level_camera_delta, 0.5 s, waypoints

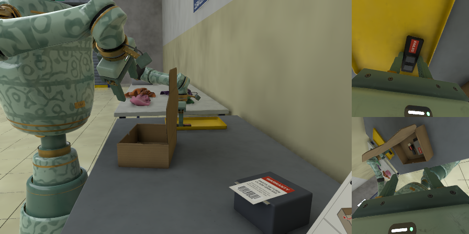R -129 76 700, 7 71 70, -32 68 -66, 70. L 24 333 1269, 0 100 -1, 0 -1 -100, 37. Base. Camera 353, 0 23 97, 100 0 0

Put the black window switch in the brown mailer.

R500500500 L499465498500500500490
